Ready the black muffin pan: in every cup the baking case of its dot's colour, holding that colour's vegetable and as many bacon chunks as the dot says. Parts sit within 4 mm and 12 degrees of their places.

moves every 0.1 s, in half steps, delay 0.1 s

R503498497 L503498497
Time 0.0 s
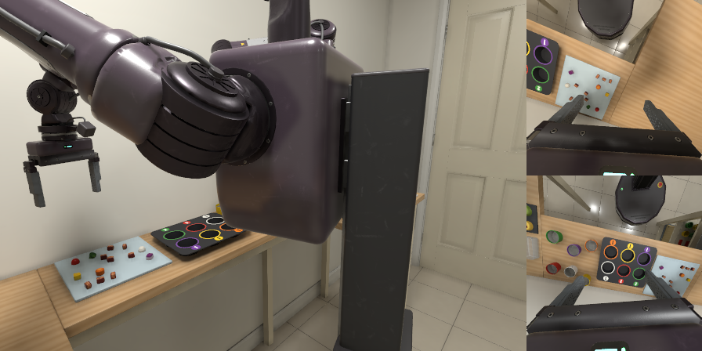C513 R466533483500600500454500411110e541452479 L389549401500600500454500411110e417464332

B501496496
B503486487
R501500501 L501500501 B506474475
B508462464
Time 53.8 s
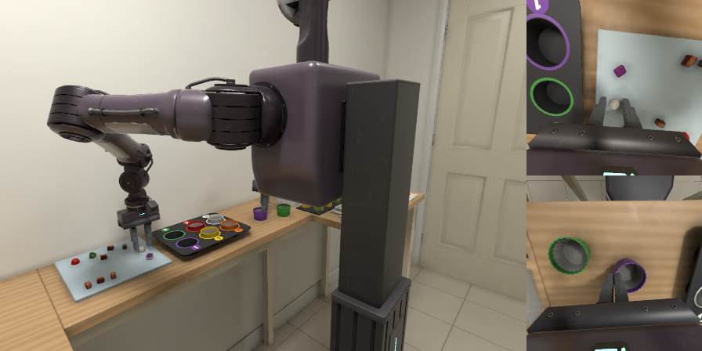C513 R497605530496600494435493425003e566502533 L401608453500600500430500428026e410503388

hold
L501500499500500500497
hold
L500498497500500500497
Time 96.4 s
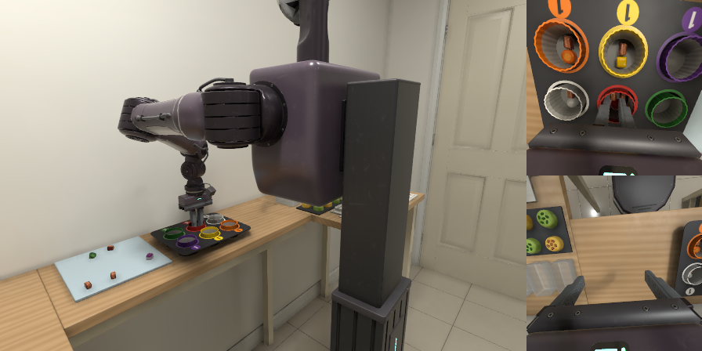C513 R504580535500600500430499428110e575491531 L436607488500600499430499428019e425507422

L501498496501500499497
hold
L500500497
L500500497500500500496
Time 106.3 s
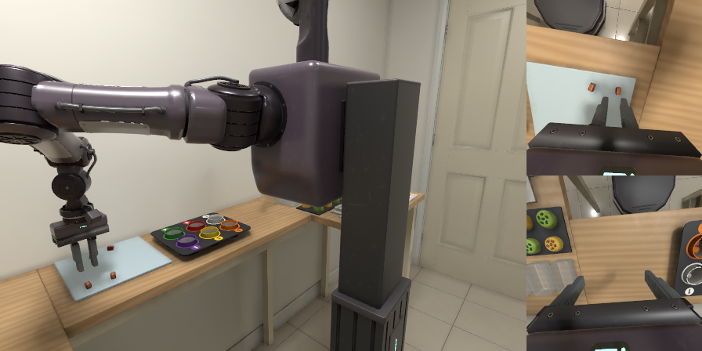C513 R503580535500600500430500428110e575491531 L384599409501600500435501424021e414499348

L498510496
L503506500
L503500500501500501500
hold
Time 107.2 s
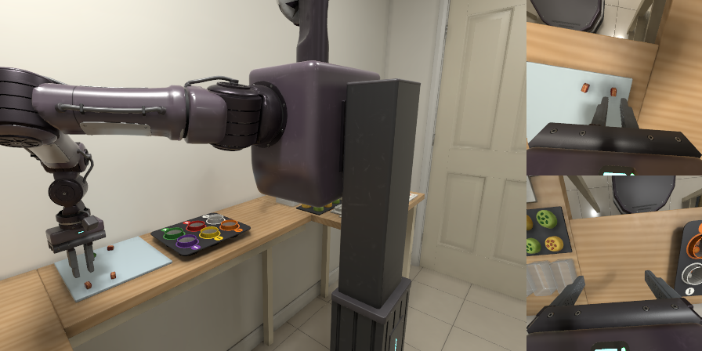C513 R503580535500600500430500428110e575491531 L383601408500600500435500424021e414500348

L503498500
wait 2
L503510500
L503520500500500500497
L501526499
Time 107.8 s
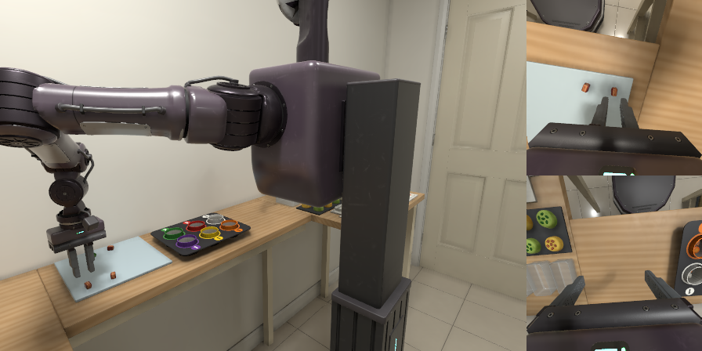C513 R503580535500600500430500428110e575491531 L384602408500600500435500424021e414501349

L501528499
L501522499
L503512500500500500496
L503504500
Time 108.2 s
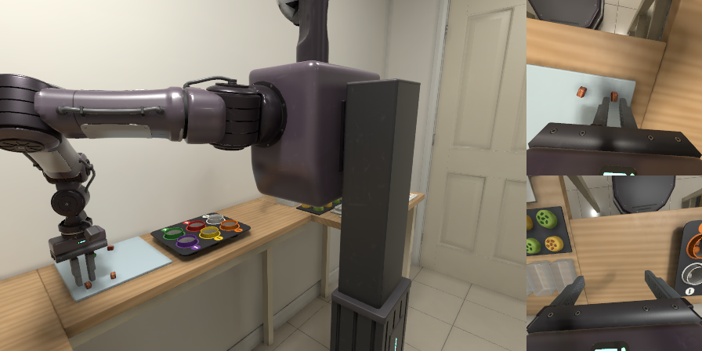C513 R503580535500600500430500428110e575491531 L383608408500600500435500424016e413503351

L503500500500500500497
hold
L501498499500500500497
hold
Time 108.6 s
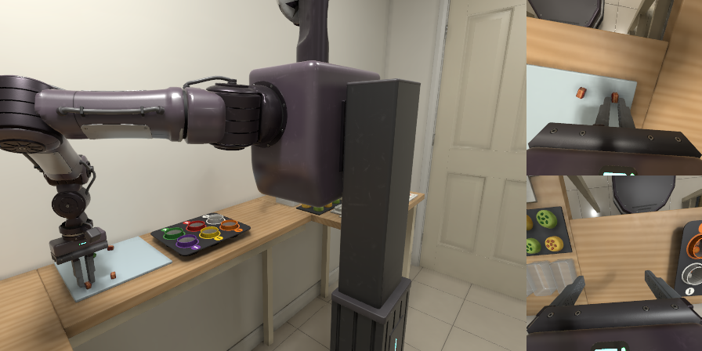C513 R503580535500600500430500428110e575491531 L384608409500600500435500424013e413503351

hold
L501490499
L503480500e500488500
L507466504e500484503
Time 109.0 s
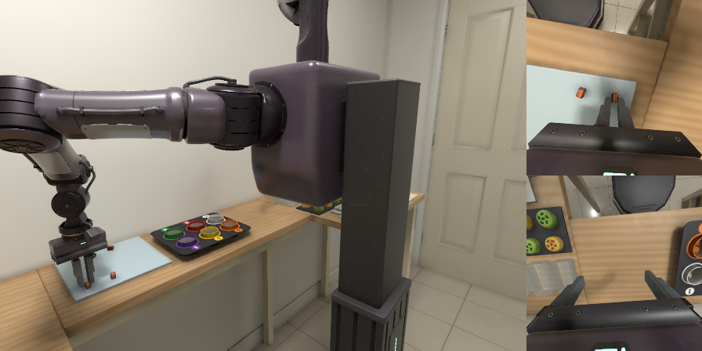C513 R503580535500600500430500428110e575491531 L383608408500600500435500424012e413502351

L516456512
L536452532
L558454552500502500500
L578462572500504500500
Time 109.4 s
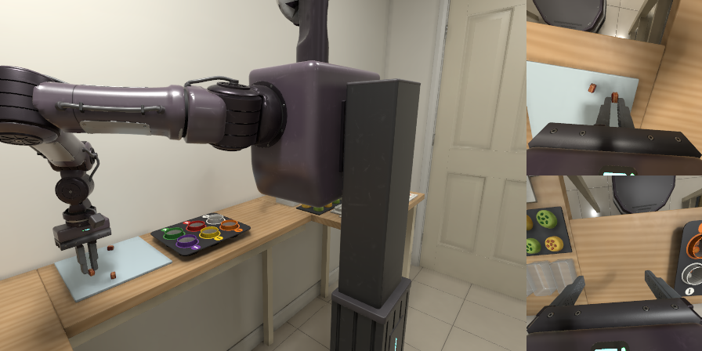C513 R503580535500600500430500428110e575491531 L387599412500600500435500424012e414499350

L591474584e483484567
L598488591500504500500e482488582
L600496592e485494591
L600500590500504500500e491498602
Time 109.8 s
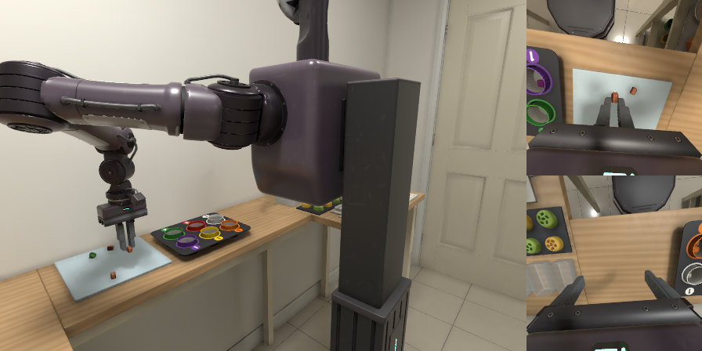C513 R503580535500600500430500428110e574491531 L406593430499600500433500426012e411496362

L597498590e497498605
L591502581501504499500e505508605
L579504570e511510593
L556508551e510510568
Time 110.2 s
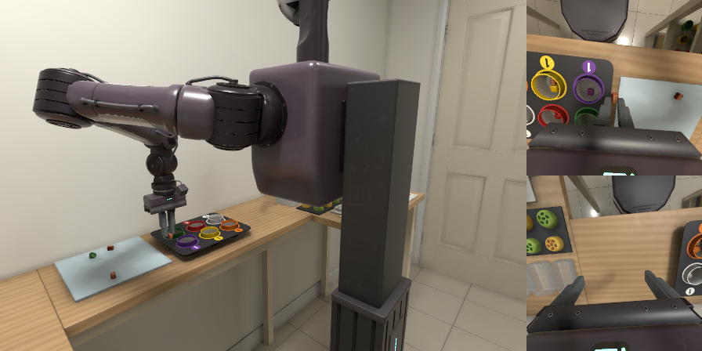C513 R503580535500600500430500428110e575491531 L427594449499600500431499428012e410496384

L533512529e510508545
L514510511e505508521
L503506500
hold
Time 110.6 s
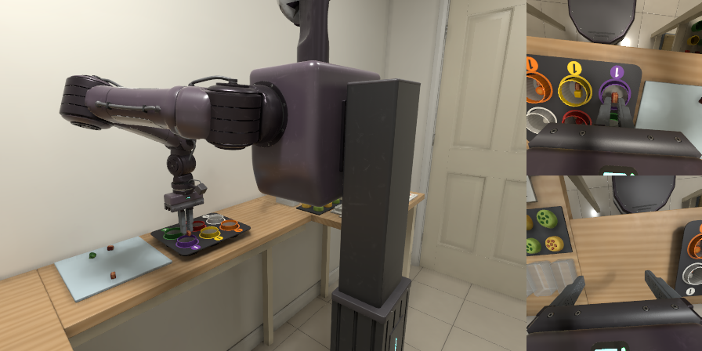C513 R504580535500600500430499428110e575491531 L436596458500600500431500428012e412498394

L500500497500502500500
hold
hold
hold
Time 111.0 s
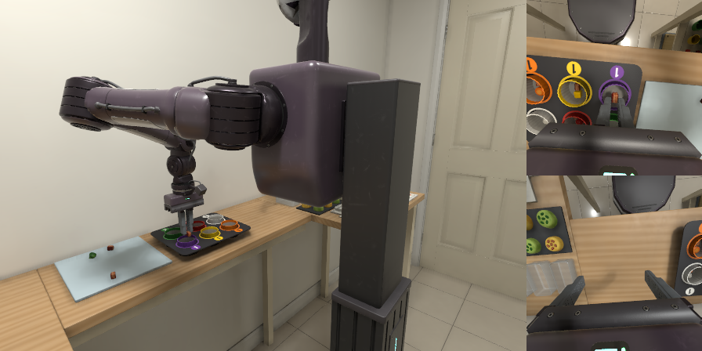C513 R504580535500600500430500428110e575491531 L435597458500600500430500429012e412498394

hold
L500500494
L498500493
hold
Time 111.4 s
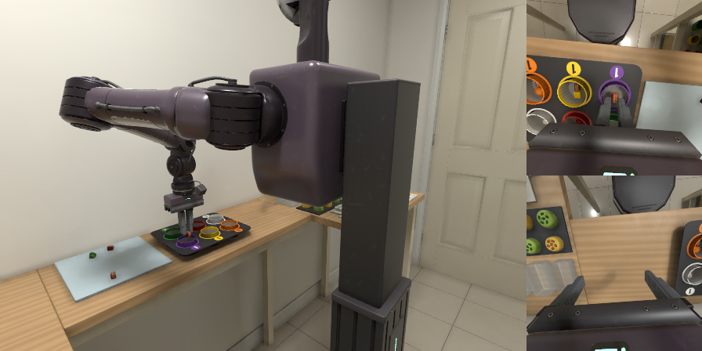C513 R504580535500600500430499428110e575491531 L435597457500600500430500429012e412498394

hold
hold
L500508497
L500518497
L500528497
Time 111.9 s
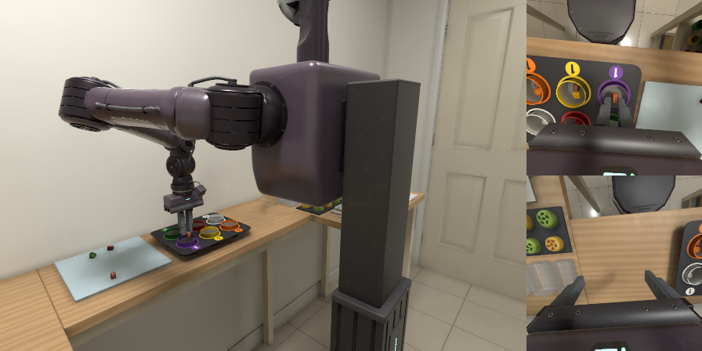C513 R504580535500600500430499428110e575491531 L435597457500600500430500428012e412499394

L499532499
L501532499
L500524500
L500516497
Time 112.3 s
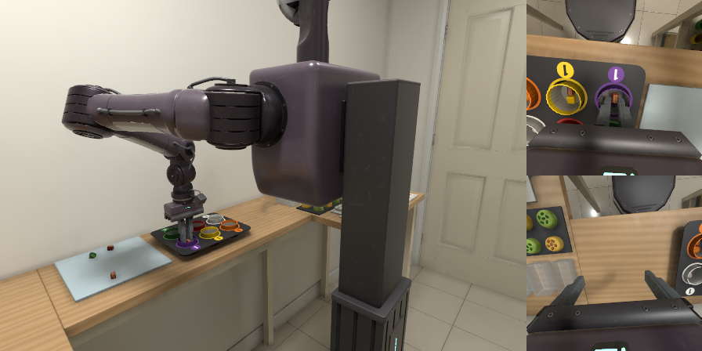C513 R503580535500600500430500428110e575491531 L435605457500600500430500429012e412503396

L500508497500500500503
hold
hold
hold
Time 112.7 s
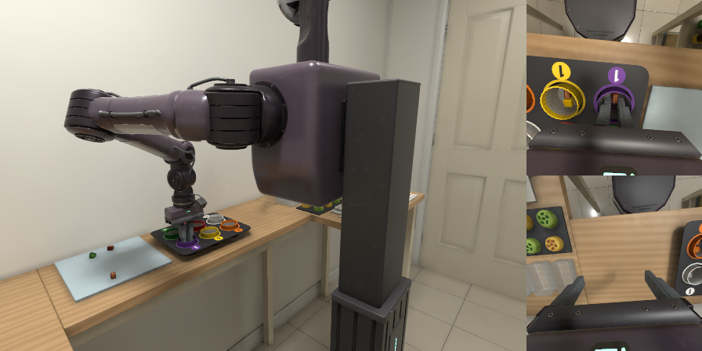C513 R504580535500600500430500428110e575491531 L435607457500600500430500429012e412504396

hold
hold
L501488496
L501476496
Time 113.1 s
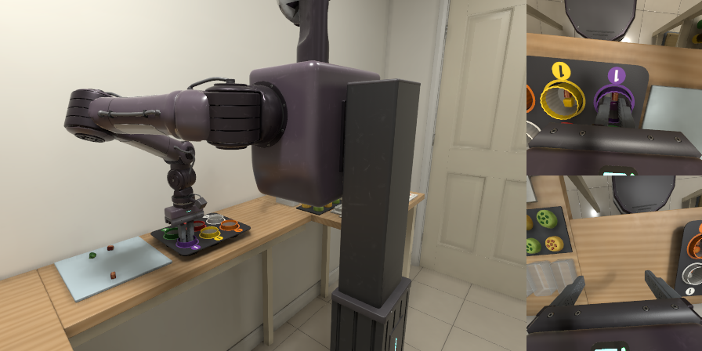C513 R504580535500600500430499428110e575491531 L435606457500600500430500429015e412503395

L501462499
L500454497500500500514e498474493
L494460494e498472490
L483472495
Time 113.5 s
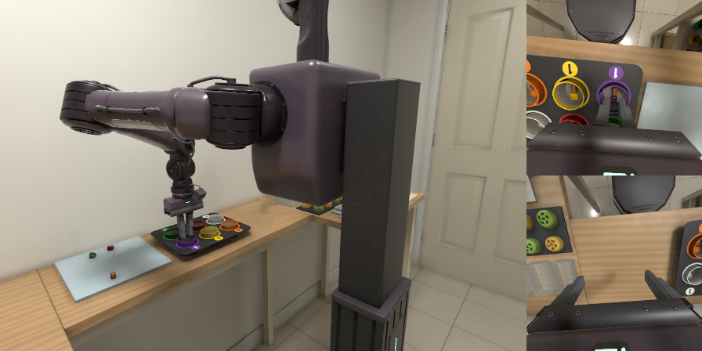C513 R504580535500600500430499428110e575491531 L435598457500600500430500428015e412500394

L456486488
L426494485
L399498476
L381500472
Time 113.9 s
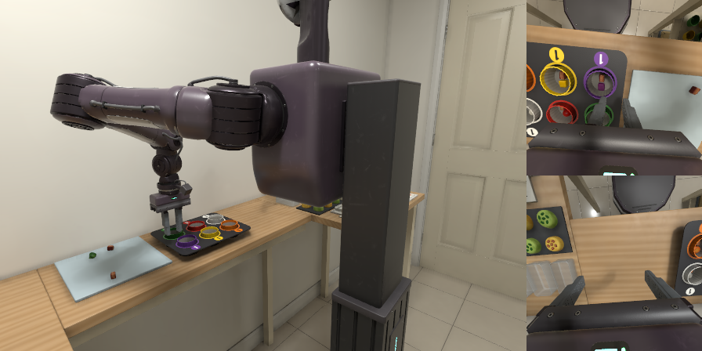C513 R504580535500600500430499428110e575491531 L423596455500600499430500429029e411497389

L373500470e497496475
L372498472e498496487
L373498473501498501500e500498500
L375500472e502502516
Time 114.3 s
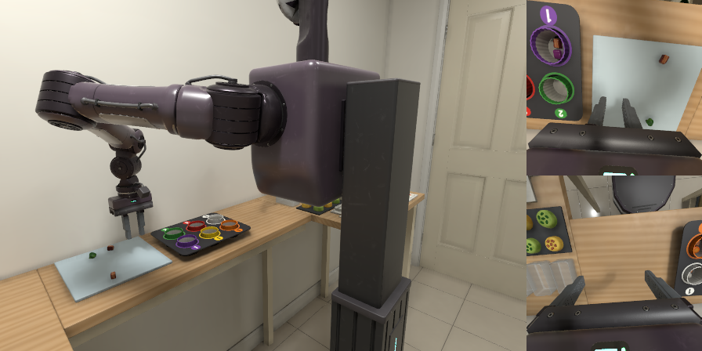C513 R503580535500600500430500428110e575491531 L394596449500600500430500428029e410497383

L383502474
L399508478
L430516483
L460520490
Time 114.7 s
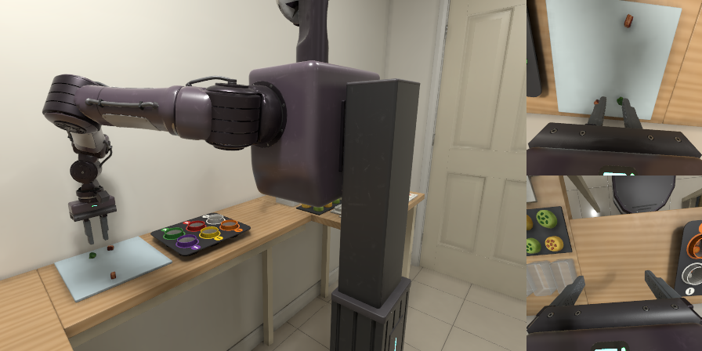C513 R503580535500600500430500428110e575491531 L369598444500600500431500428029e411499388

L483516495
L497510497
L504506498
hold
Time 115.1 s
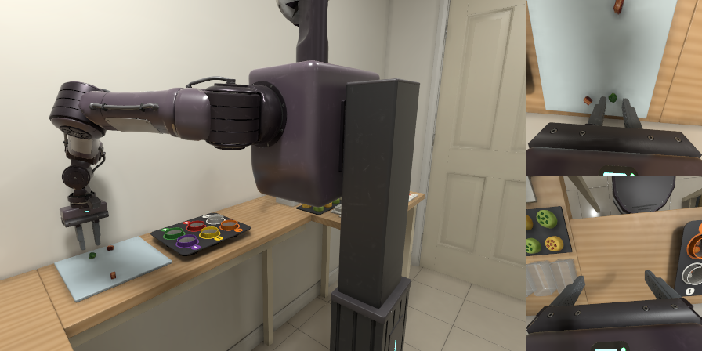C513 R503580535500600500430500428110e575491531 L366601444500600500431500428029e411501390

hold
L503498497
L503500497
L503508497
L504520498500500500497
L504528498500502500496
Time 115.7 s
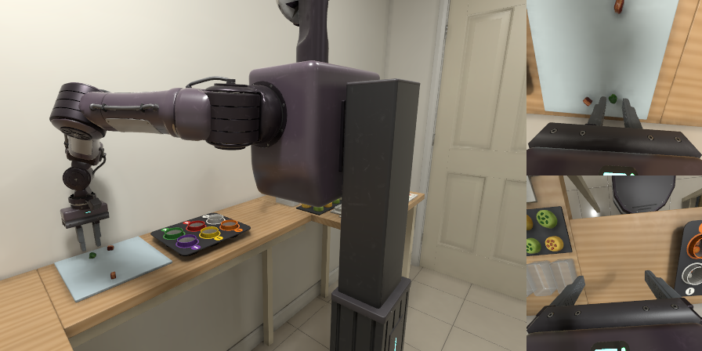C513 R503580535500600500430500428110e575491531 L367603444500600500431500428029e411503390

L503530500
L504524498
L503514497500500500497
hold
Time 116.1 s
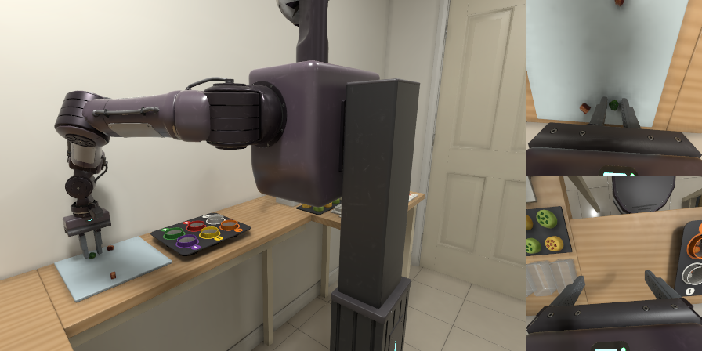C513 R503580535500600500430500428110e575491531 L367608444500600500430500429025e411506392

L501500499501500501497
L503498500
L503498497500500500497
L503496497
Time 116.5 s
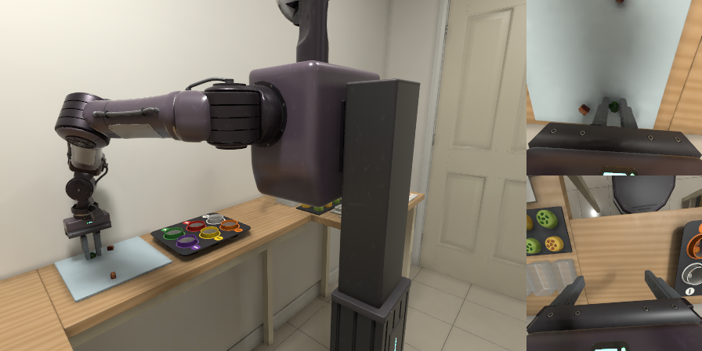C513 R503580535500600500430500428110e575491531 L367609444500600500430500429019e411506392

L501490499
L501480499
L508464500
L516454504e497472497
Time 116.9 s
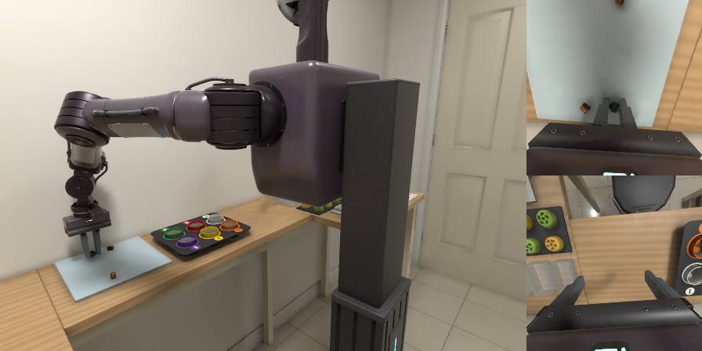C513 R503580535500600500430500428110e575491531 L367606444500600500430500429018e411504390

L536450515e501468499
L560452527e501472496
L582462539e503480506
L595474549
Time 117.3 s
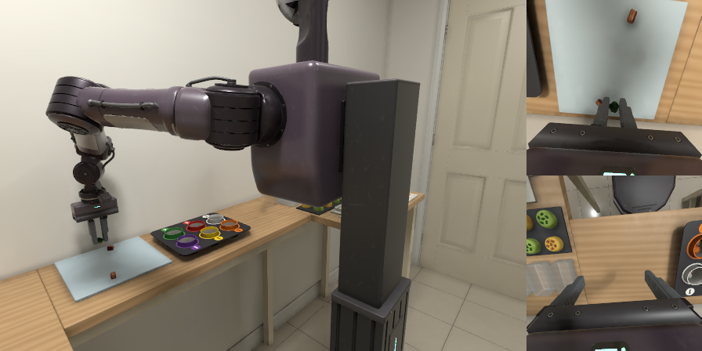C513 R503580535500600500430500428110e575491531 L375597448500600500430500429018e411498388

L602488553
L600496551
L600500551
L600500551e512502548
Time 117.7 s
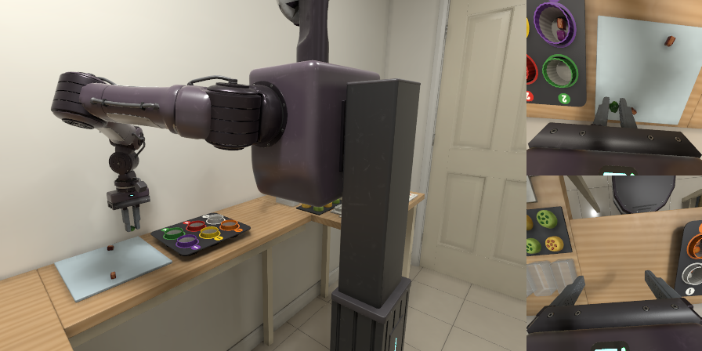C513 R504580535500600500430500428110e575491531 L396593459499600500430500429018e411497391

L593502547e514504549
L580504541e515504548
L557508527e512508536
L534512513
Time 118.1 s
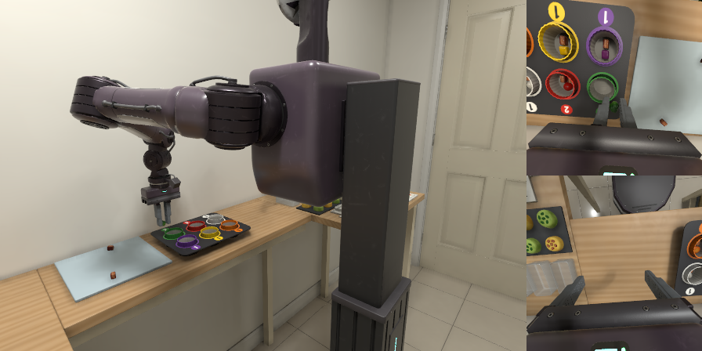C513 R504580535500600500430499428110e575491531 L416594470500600500430500428018e414497401

L516510504
L504506498
L500502497
hold
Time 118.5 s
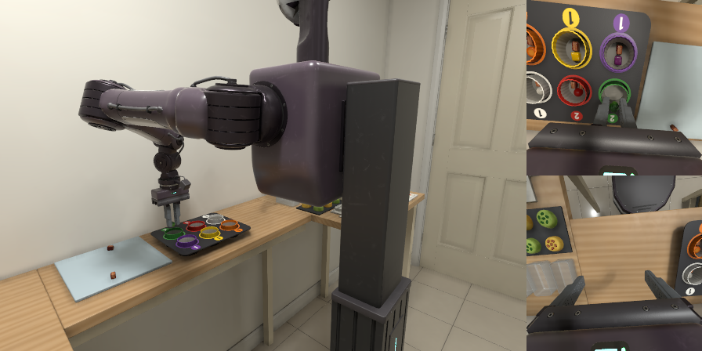C513 R503580535500600500430500428110e575491531 L420596472500600500430500428018e415499404

hold
L500510497
L499520499
L499532499
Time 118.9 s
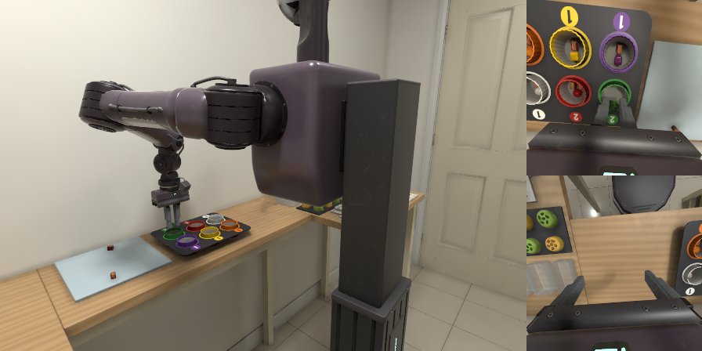C513 R504580535500600500430499428110e575491531 L420598472500600500430500429018e415499404

L499538499
L499534499
L499526499500498500503
L500518497
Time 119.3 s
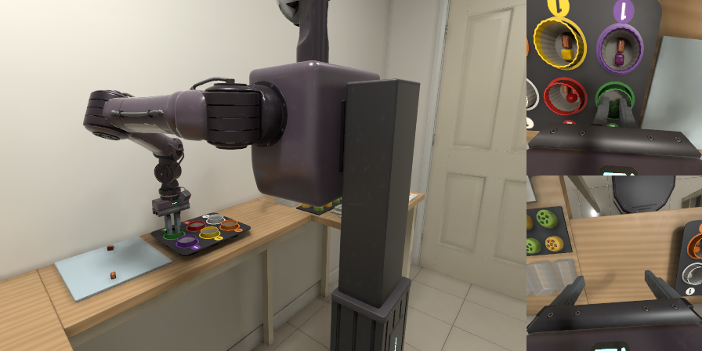C513 R504580535500600500430499428110e575491531 L420606473500600500430500428018e416505406

L501510496
hold
hold
hold
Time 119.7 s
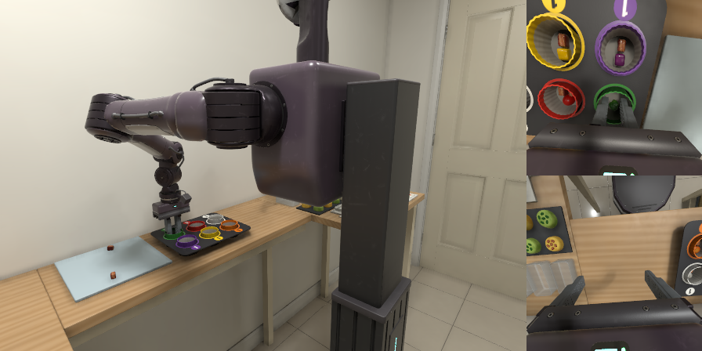C513 R504580535500600500430499428110e575491531 L420608472500600500431500428021e416506406

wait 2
L501486496
L501474496
L501458496e497476494
L501450493e500470497
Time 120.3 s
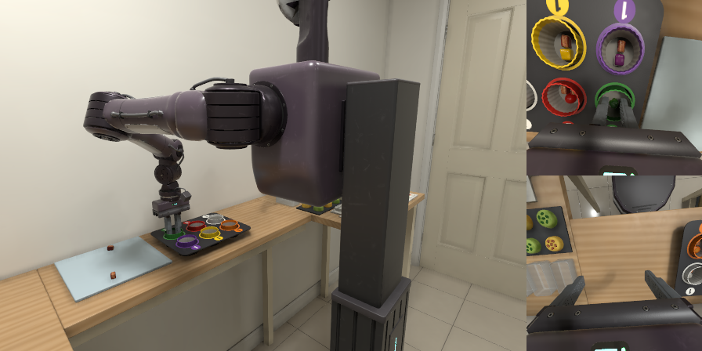C513 R504580535500600500430499428110e575491531 L420605473500600500431500428021e415504405

L497456489500502500500
L492468482500504500500
L479484455500508500500
L464494427501512499500
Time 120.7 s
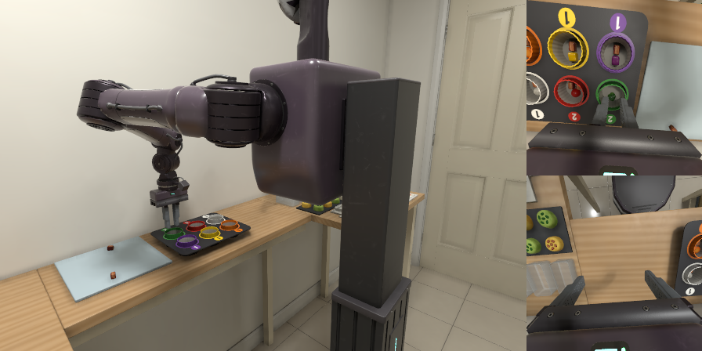C513 R504580535500600500430499428110e575491531 L419596471500600500430500429021e414499402

L451500398501516499500
L445500378500520500500e485488400
L443500371500522500500e493486391
L443498374500522500500e502492391
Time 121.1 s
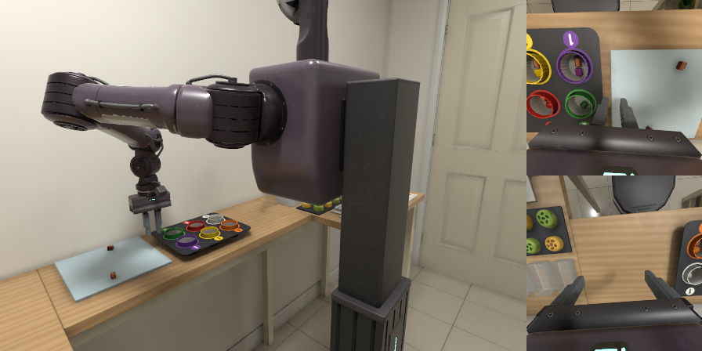C513 R503580535500600500430500428110e575491531 L409596450500600500422500438021e410496382

L448504384500520500500
L455510396497518500500
L469516426497512500500
L482520458500508500500
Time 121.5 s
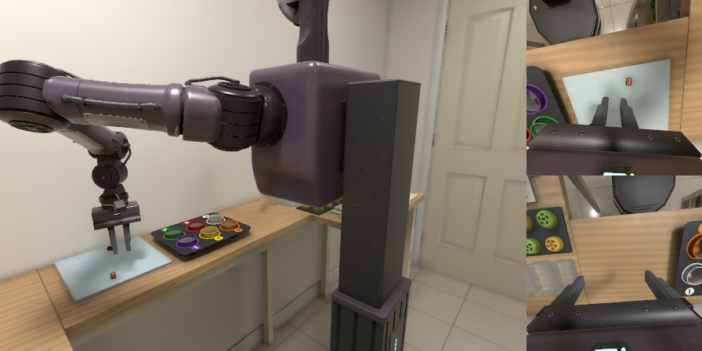C513 R503580535500600500430500428110e575491531 L397597425500600500413501451021e411496359

L492518482
L500512494
hold
hold
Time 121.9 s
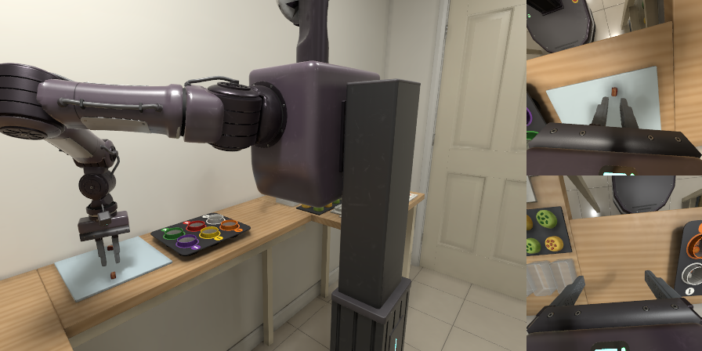C513 R503580535500600500430500428110e575491531 L395601420501600500411501454021e412498355

L501498499
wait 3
L503498500
hold
L503498500
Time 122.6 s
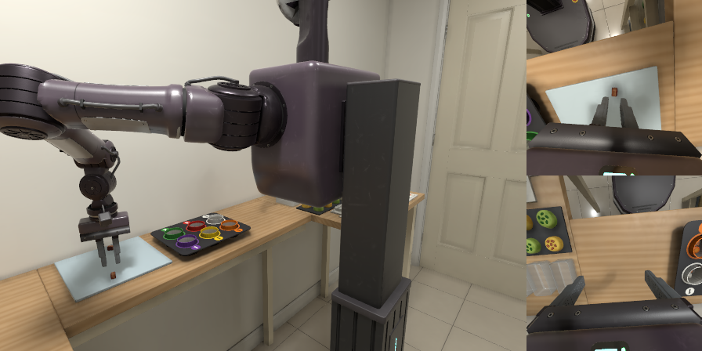C513 R503580535500600500430500428110e575491531 L395601420501600500411501454021e412498355

hold
hold
L501510499
L500520500499500501497
L500526500
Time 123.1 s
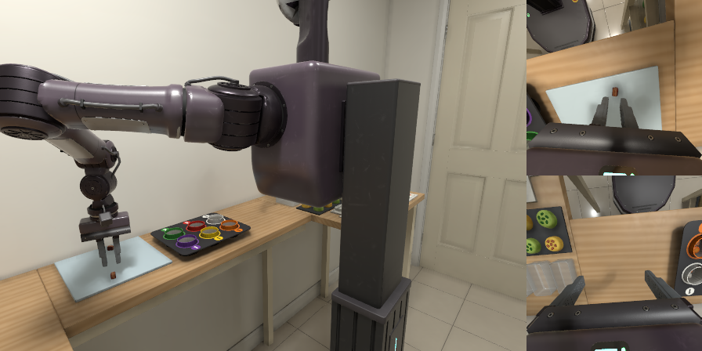C513 R503580535500600500430500428110e575491531 L395602420500600500411500454021e412499356

L500528500e496520507
L501522499
L501514496500500500497
hold
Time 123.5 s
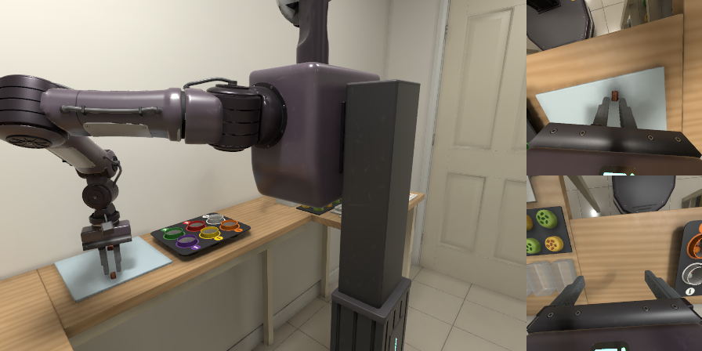C513 R503580535500600500430500428110e575491531 L395608420500600500411500454014e411502358

L503500500500500500497
L503498500
L501498499500500500497
hold
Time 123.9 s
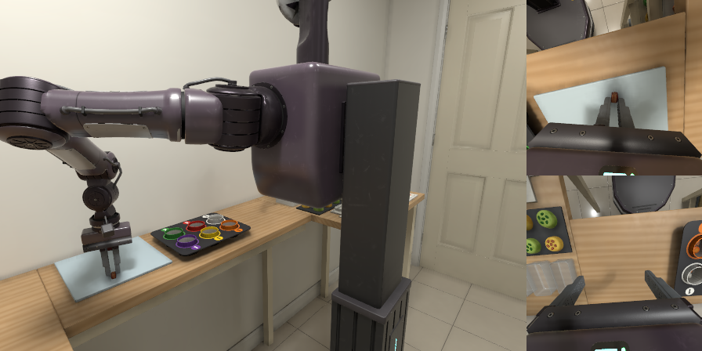C513 R503580535500600500430500428110e575491531 L395608420500600500411500454012e411502358

hold
L501490499500500500496
L503480500501500501509
L506466506501498501500
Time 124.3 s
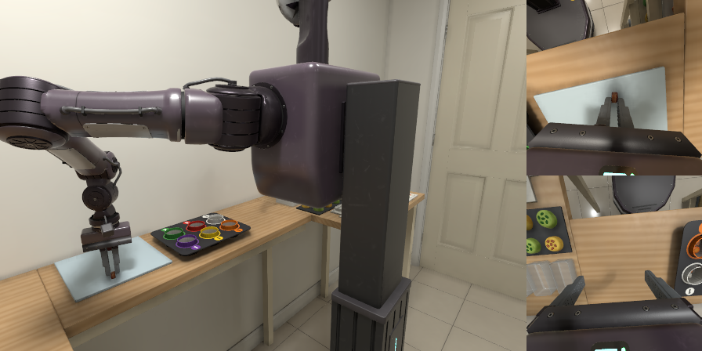C513 R503580535500600500430500428110e575491531 L395608420500600500411500454011e411502357

L510456515500496500497
L522452540499492499500
L536454570500488500509
L549464596500484500500e488484588
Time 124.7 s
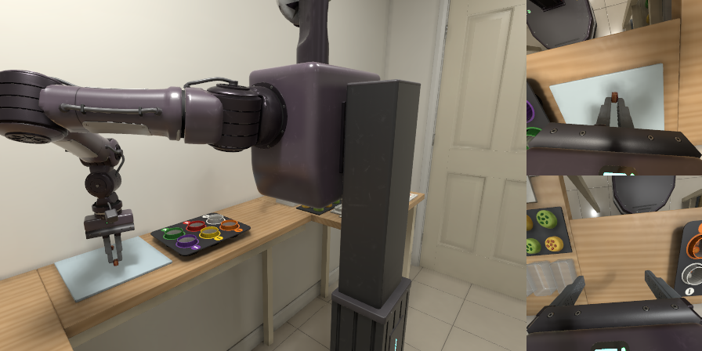C513 R503580535500600500430500428110e575491531 L397599424500600500413500451011e411499359

L558476613500480500500e491488611
L561488619500478500500e499498620
L561496619501478499500e507508617
L555500610503480500500e517510613
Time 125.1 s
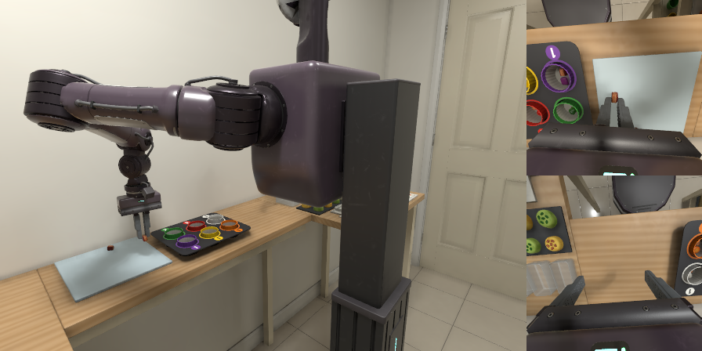C513 R503580535500600500430500428110e575491531 L410594451500600499422500437011e410498386

L549506594501484501500
L536508567501488501500
L519510538501492499500
L509508514
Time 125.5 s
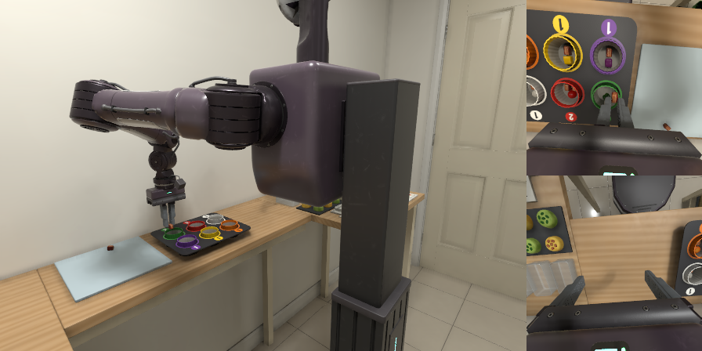C513 R504580535500600500430499428110e575491531 L419595469500600499429499429011e414500400

L501506501
L498502496501500501500
hold
hold
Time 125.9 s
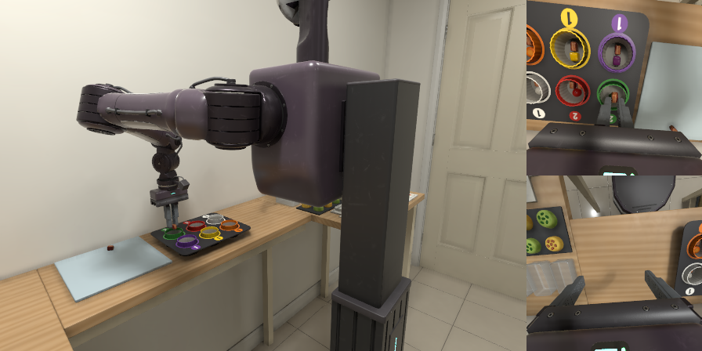C513 R503580535500600500430500428110e575491531 L420597471500600500430500428011e414501402

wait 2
L500500497
hold
L500500494
hold
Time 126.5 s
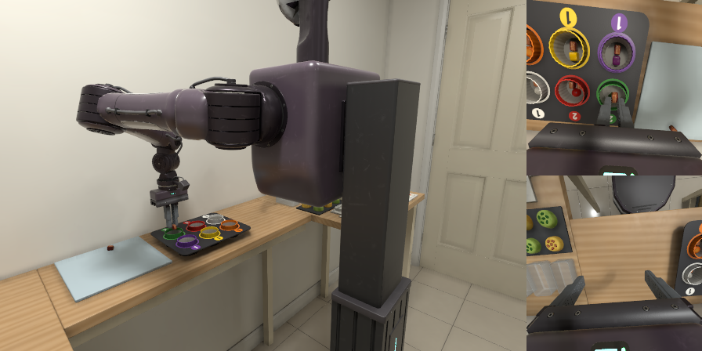C513 R504580535500600500430499428110e575491531 L420597471500600500430500428011e414501402

hold
hold
L501506499
L500518497
L498528496
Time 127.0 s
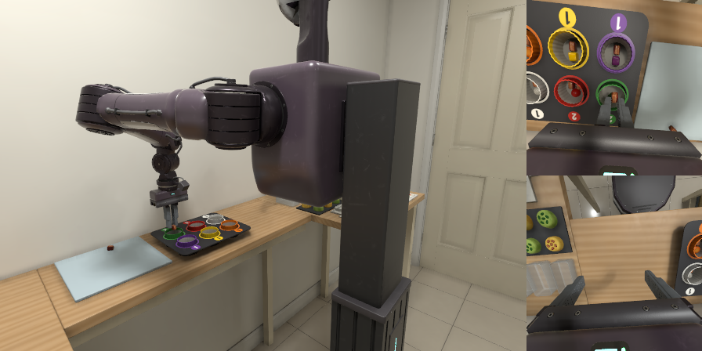C513 R504580535500600500430499428110e575491531 L419597471500600500430500428011e414501402

L498534496
L498530496
L498524496
L498516496
